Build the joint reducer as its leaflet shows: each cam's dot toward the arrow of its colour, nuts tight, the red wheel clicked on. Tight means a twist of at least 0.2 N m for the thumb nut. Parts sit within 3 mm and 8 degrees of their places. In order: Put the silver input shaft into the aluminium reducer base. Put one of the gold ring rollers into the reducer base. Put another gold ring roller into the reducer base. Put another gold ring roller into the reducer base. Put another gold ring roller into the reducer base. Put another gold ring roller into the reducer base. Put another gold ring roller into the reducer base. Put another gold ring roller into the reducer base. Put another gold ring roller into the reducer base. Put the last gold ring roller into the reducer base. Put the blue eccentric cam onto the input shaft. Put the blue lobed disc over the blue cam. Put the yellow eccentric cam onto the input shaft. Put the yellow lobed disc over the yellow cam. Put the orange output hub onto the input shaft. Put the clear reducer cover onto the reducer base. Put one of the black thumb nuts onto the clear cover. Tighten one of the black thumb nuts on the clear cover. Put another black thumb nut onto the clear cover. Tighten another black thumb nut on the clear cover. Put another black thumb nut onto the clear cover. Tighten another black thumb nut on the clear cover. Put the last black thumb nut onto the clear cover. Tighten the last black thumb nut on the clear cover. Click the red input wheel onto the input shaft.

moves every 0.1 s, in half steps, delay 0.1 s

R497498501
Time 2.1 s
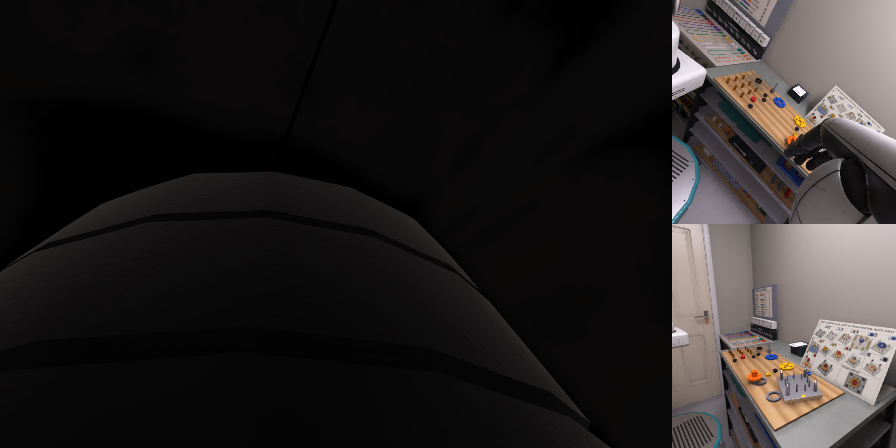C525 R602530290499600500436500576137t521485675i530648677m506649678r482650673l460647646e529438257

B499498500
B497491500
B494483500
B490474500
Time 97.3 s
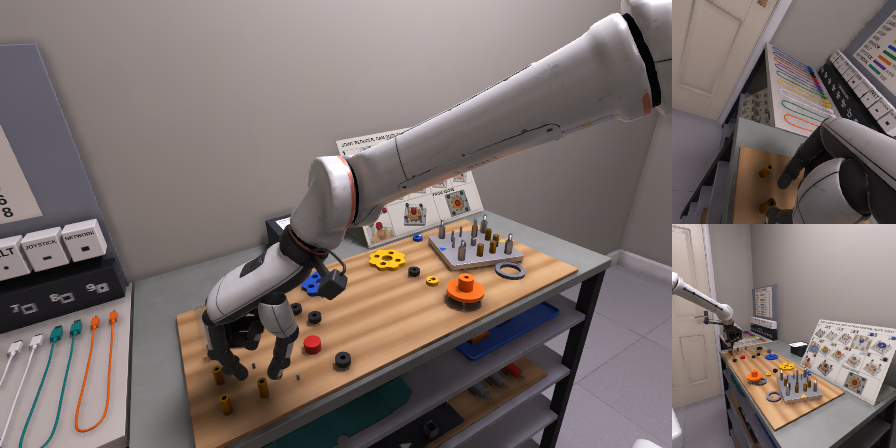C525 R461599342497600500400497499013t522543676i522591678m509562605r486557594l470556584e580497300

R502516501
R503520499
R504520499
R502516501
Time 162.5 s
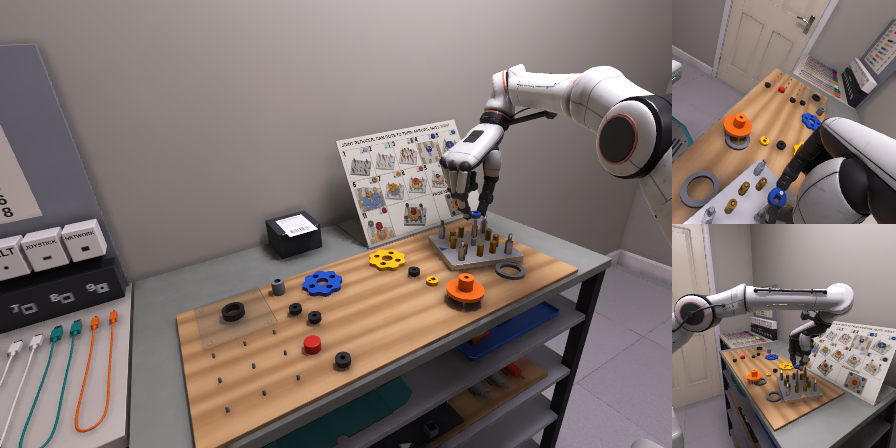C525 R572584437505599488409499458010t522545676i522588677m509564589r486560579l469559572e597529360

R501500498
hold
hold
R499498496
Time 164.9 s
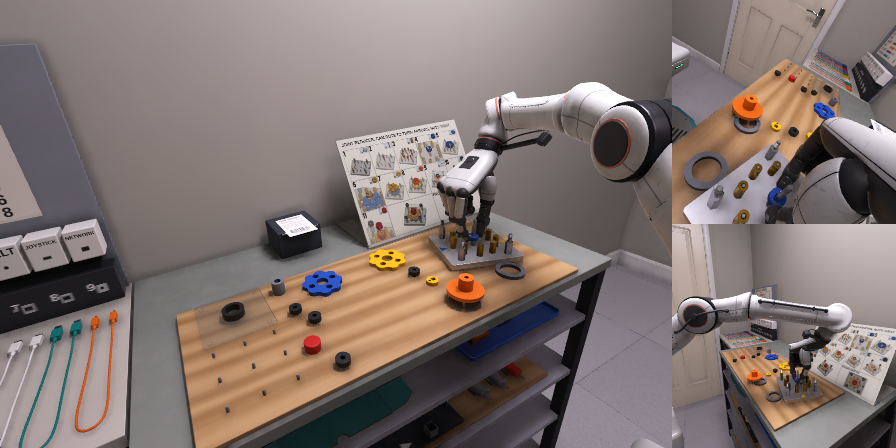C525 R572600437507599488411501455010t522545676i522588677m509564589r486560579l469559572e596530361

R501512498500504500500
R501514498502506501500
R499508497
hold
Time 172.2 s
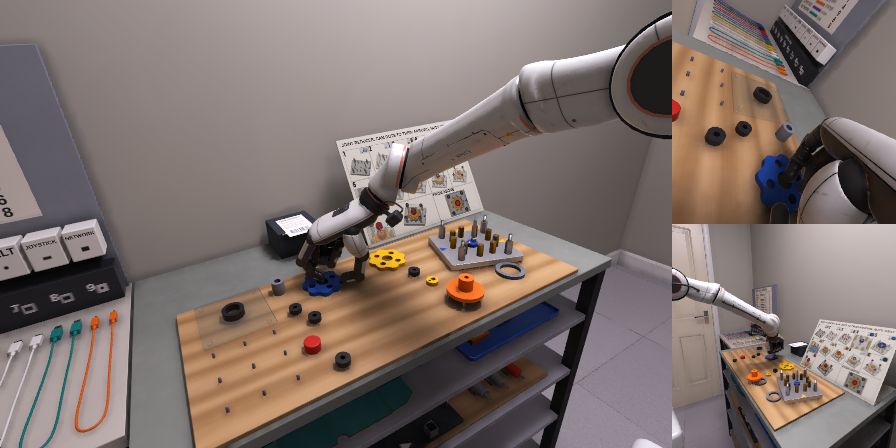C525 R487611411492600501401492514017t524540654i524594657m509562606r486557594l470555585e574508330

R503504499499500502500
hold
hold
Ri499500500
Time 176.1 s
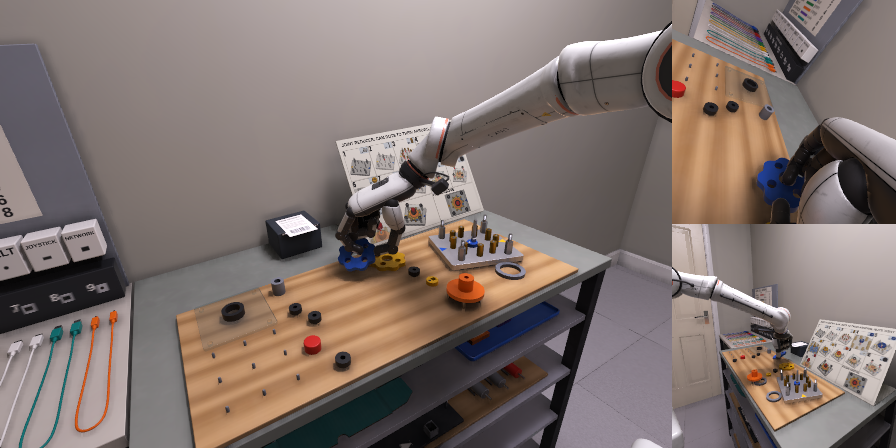C525 R513601424491600501401491514009t524545654i525588657m509564591r486559581l469559574e583506331

R571504535t500506498m500500498r500502498
R559508527
R542516519l500501499
R527520513t500504498i500495498
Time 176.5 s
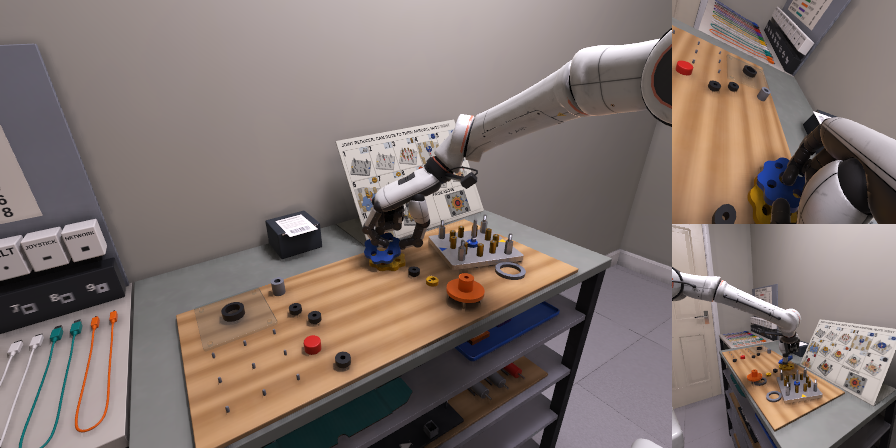C525 R526602430491600501401491514009t524545655i525588657m509564589r486561580l469559573e587508335

R513526506t500503499i500497499m500500501r499500501l501500501
R504524499m500499503r500499502l501499502
R503520497m500499504r500498503l501498503
R501516498t500502499i500498499r500499503
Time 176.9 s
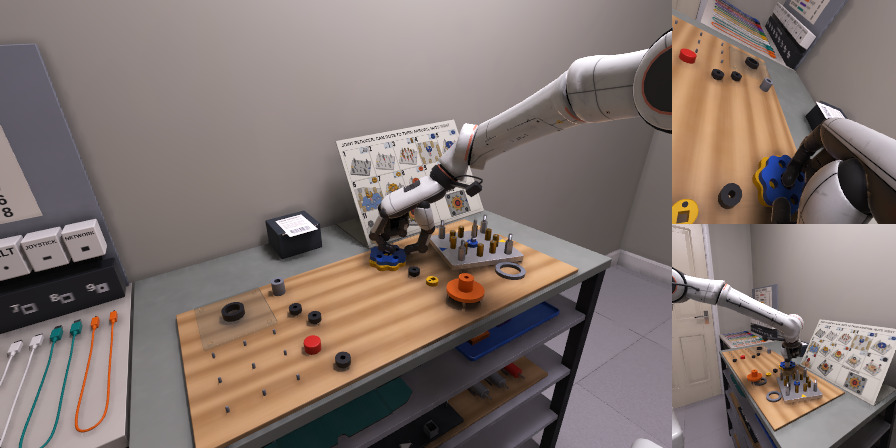C525 R527608431492600501401492514005t524548654i525585656m509563592r486560582l469558574e587509337

R501510498t500502499i500498499r500500501
Rm500500499r500501499l501501500
R501506498t500502501i500498500m500501498r500501498l501501498
Ri500497500m500501497r499501497l500501498
hold
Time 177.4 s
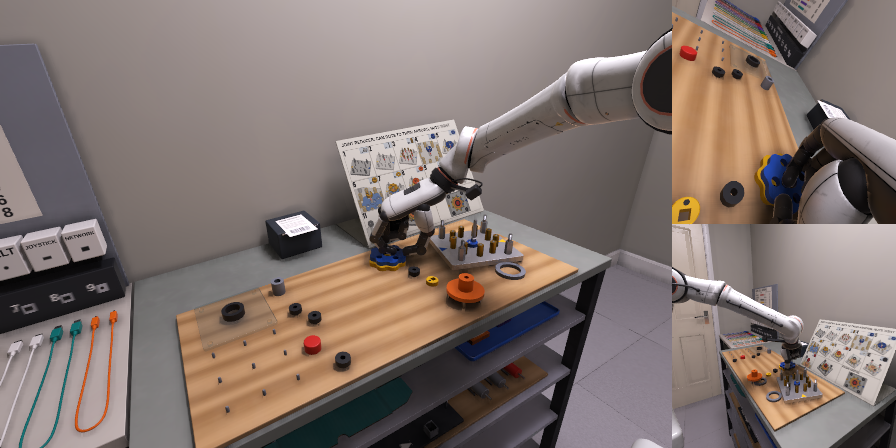C525 R527608431492600501401492514002t524551652i526584655m509563592r486561582l469559574e587509337

R503502499t501499501i500501500m500499502r500499502l501499502
R503498499t500494502i499505501m500498510r500498506l501498505
R501498498t500490502i499508501m500499512r500497511l501497509
R501496498t500490502i499508501m500497508l501498508
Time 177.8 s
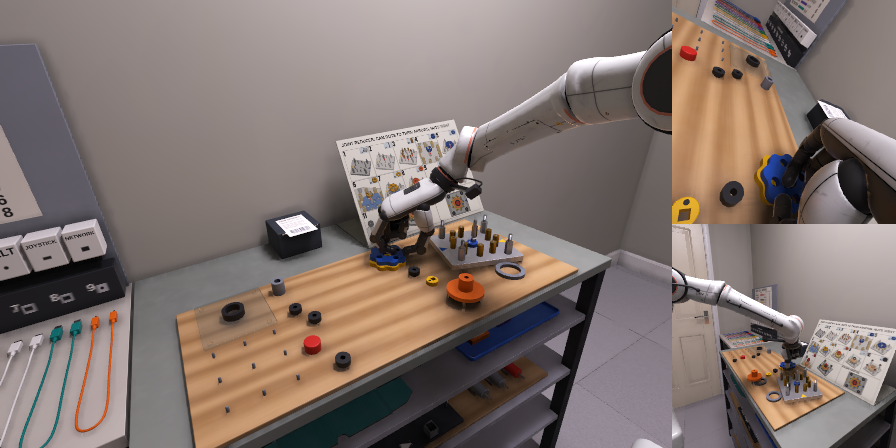C525 R527608431492600501401492514004t525549653i525586655m509562597r486559585l469557577e587509337

R501484498t500491502i499505501m500499505r500501505
R501470498t500496501m500500503r500500503l501500503
R498450499t500499500m500502503
R496442501499500497500t500502500l500500501
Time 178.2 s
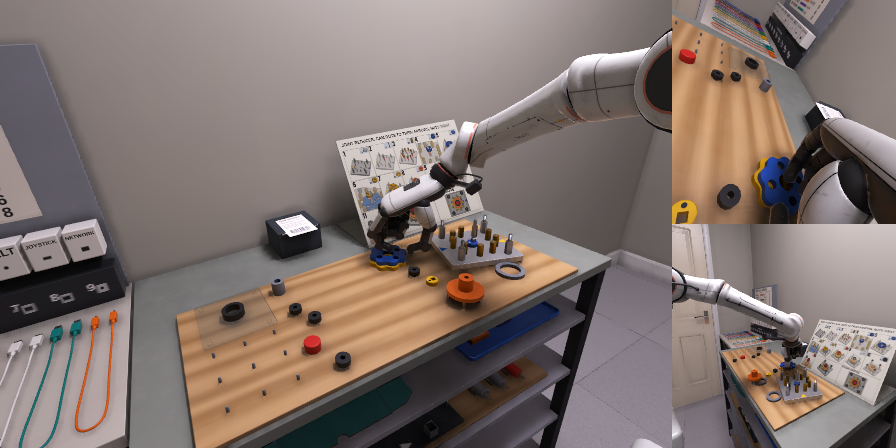C525 R527604431492600501401492514017t524539655i524593657m509561604r486558593l470555584e587508336

R497458501i500499500r500499501
R499486497t500501500
hold
R501498498
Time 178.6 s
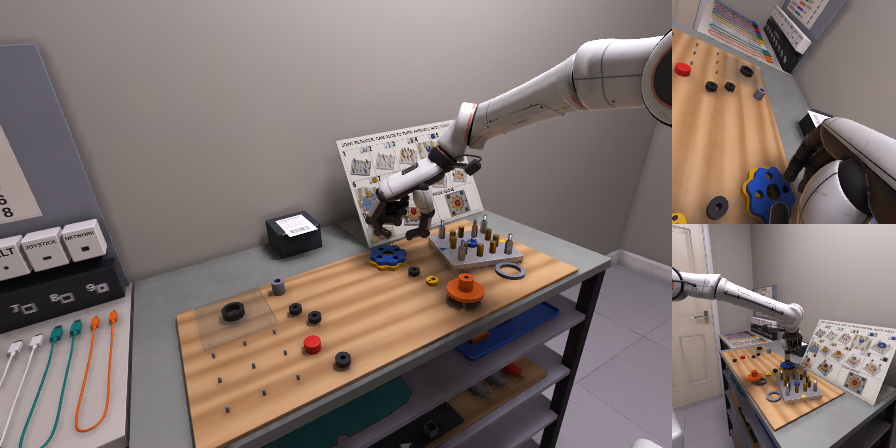C525 R527597432493600500401493514015t524541655i524593657m509562605r486557594l470555585e587508335

hold
Rt500496505i499506507
Rt500482517i497523519
Rt501466522i496543520
Rt500457516i499543512
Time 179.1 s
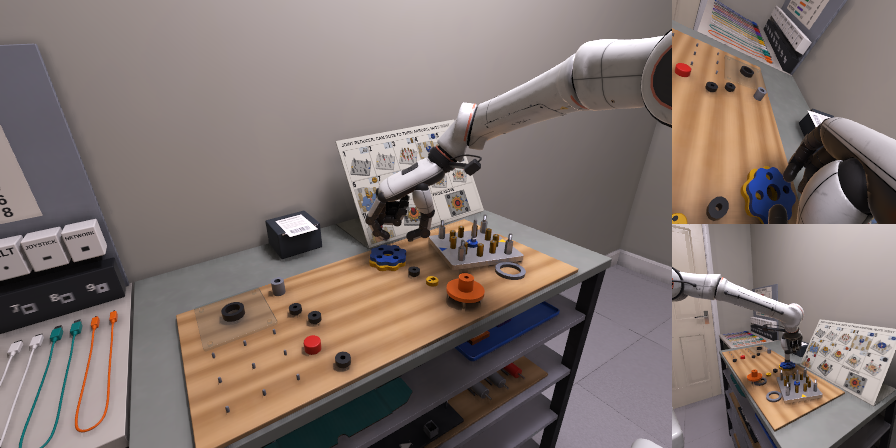C525 R527597432493600500401493514034t525530667i522608672m509562605r486557594l470555585e587508335

Rt498462504i501531500
Rt496477498
hold
Rt499496499
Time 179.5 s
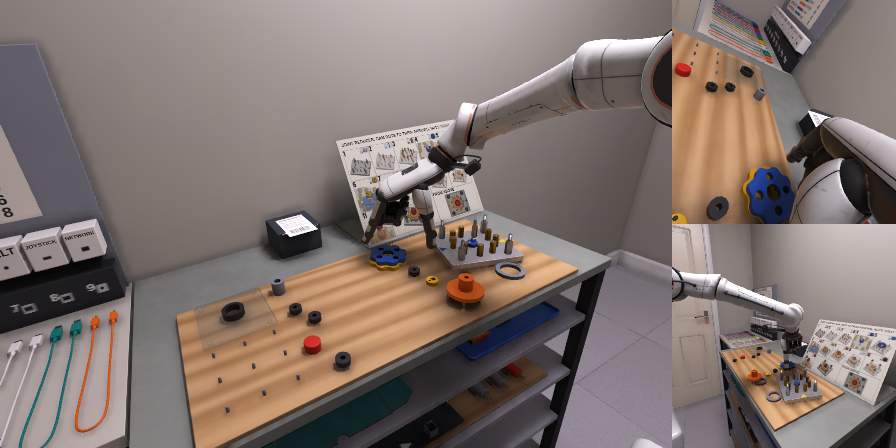C525 R527597432493600500401493514096t521485676i522642678m509562605r486557594l470555585e587508335

hold
Rt500501501i499501500
R488496505497500497500t500507502i500496500
R471494512494500494500t500512501i500491500
R466506516492500491500t500515501i500489500
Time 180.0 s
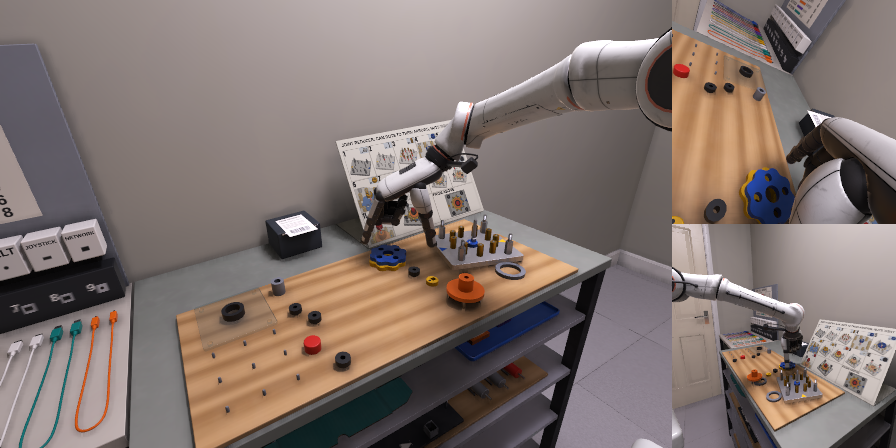C525 R524597433495600498401496514088t522491677i522637679m509562605r486557594l470555585e585510338

R472522514494500494500i500490500
R485520508497500497500t500510500i500497500
R496506501t500504500i500497500
Rt500504500i500497500
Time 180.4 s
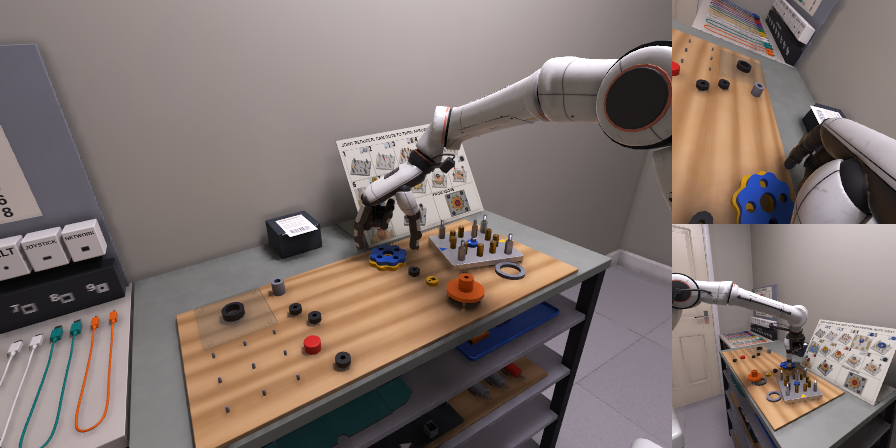C525 R520600435499600494401500514070t522505677i522629679m509562605r486557594l470555585e582513342

Rt500503500
Ri500497500
Rt500502500m500500499r500500499l501500499
Rm499500500r501500500l501500500
Rt500503500i500498500m500500499r500500499l500500499
Rt500499500i500501500m500500501r500500501l500500501
Rt500501500i500499500r499500500l500501500
Rt500499500i500501500l500500501
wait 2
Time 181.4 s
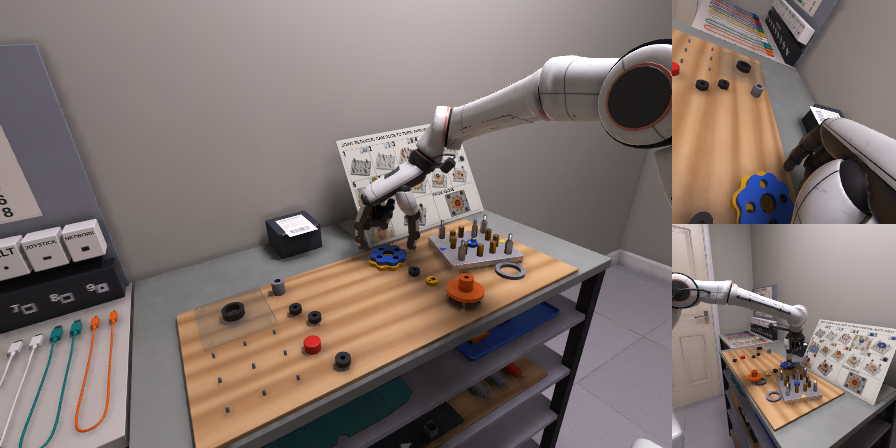C525 R520600435499600494401500514064t522508677i522625678m509562606r485557594l469555585e582513342

R504500501500506500500
R506502506502512501500l501500500
R506504506502512501500
R505508504500510500500
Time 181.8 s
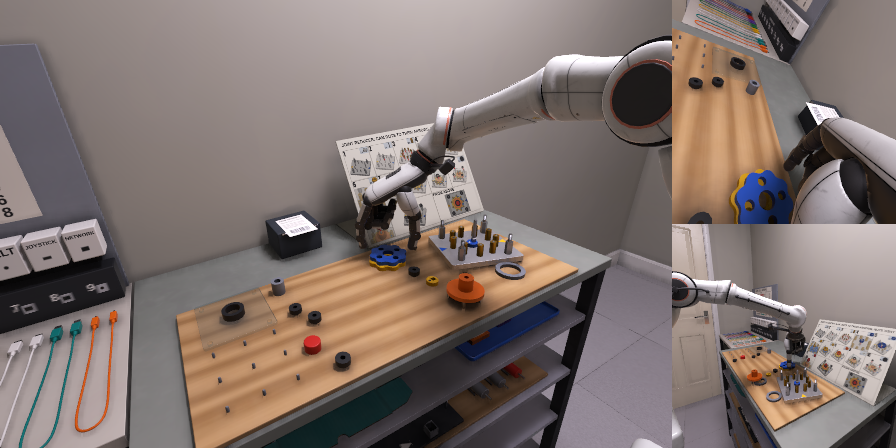C525 R521601436498600495402499520064t522508677i522625678m509562606r485557594l470555585e583512341

R502514501
R503518499
R501516498
R501510498
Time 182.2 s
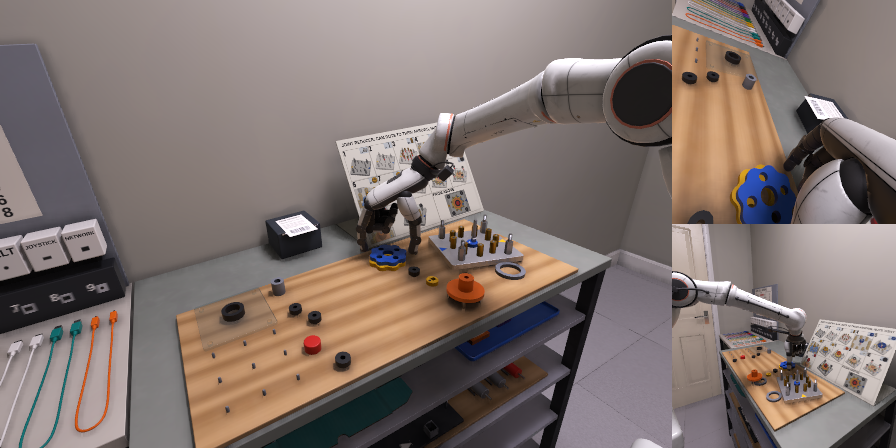C525 R521605436498600495403500523064t522508677i522625678m509562606r485557594l470555585e583513342

R501504498
hold
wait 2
Rt500506500i500495500
Rt500511500i500490500
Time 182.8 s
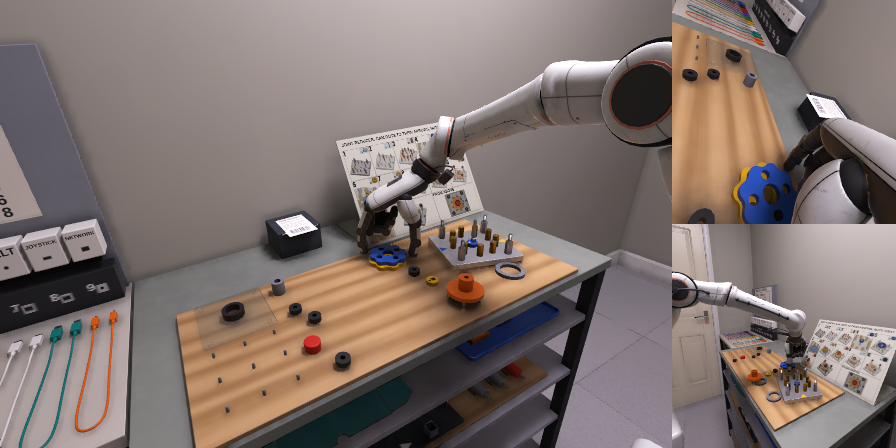C525 R521605436498600495403500523063t522509677i522624678m509562606r485557594l470555585e583513342

Ri500490500
Rt500499500i500501500
Rt500504500i500496500m500500498r500500498l500500498
Rt500512499i501488499m500499495r500500496l501500496
Rt500519498i501481498
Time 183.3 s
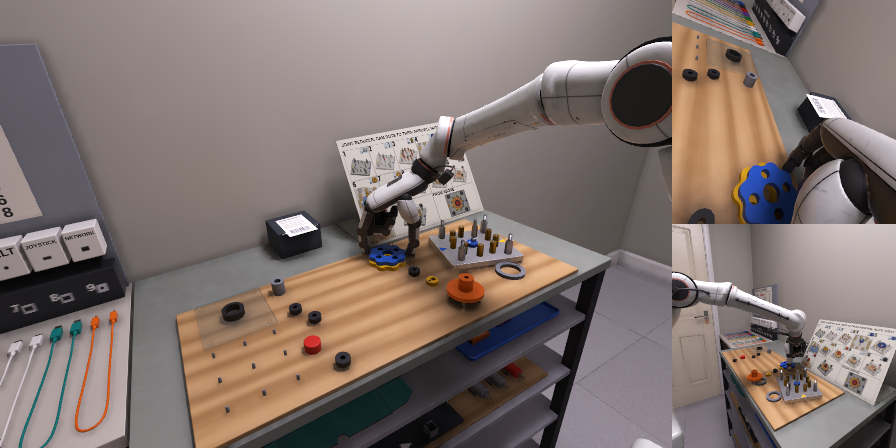C525 R521605436498600495403500523054t522515677i522618678m509562604r485557592l470555583e583513342

Rm500500495r500500496l501501496
R501488498t501520498i501480498m500500495r500500496l501501496
R501472498r500501496
R506454500500506500500m500500496r500501496l501501497
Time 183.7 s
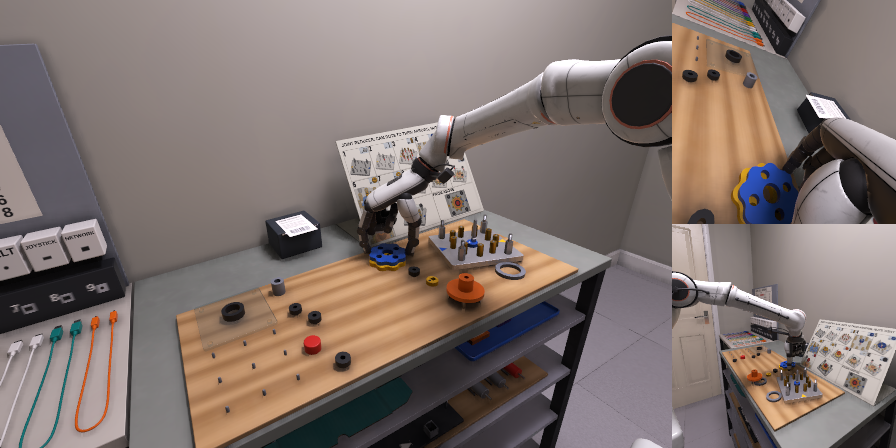C525 R521603436498600495403499523052t521516677i521616678m509562597r486557587l470556578e583512341

R513442500500512500500m500500496r500501496l500501497
R526440498500522500500
R539448497500530500500m500500496r500501496l500501497
R549460498500534500500
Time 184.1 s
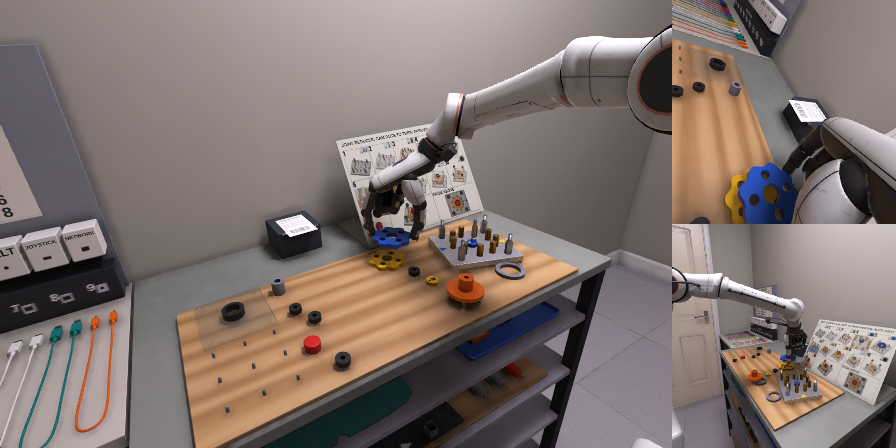C525 R526591437497600495407499538052t521516677i521616678m509562593r486558583l470558575e586507334

R552468500500536500500m500501497r500501497l500501498
R554474500500536500500m500502498r500502498l500501498
R555478498501534498500
R559482498501534498500
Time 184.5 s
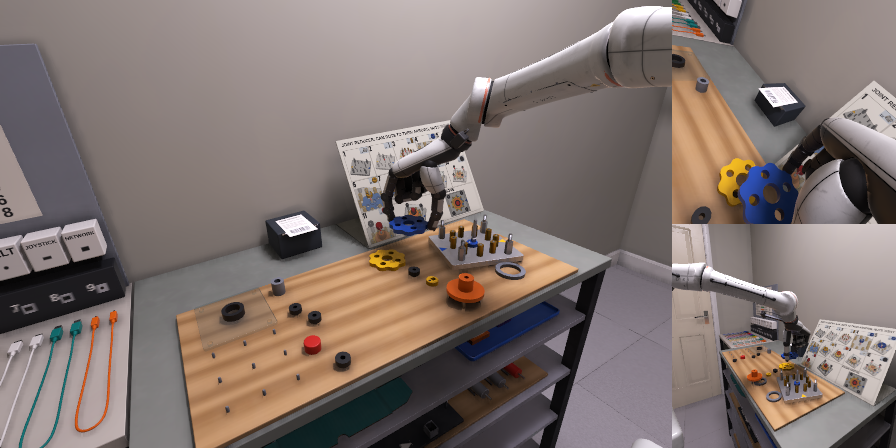C525 R538586437496600496421499562053t521516677i521616678m509563590r486560580l469559572e590502324

R559482498501534498500m500501499r499502499
R561484498501534498500
R563486499501536498500
R561488498501536498500
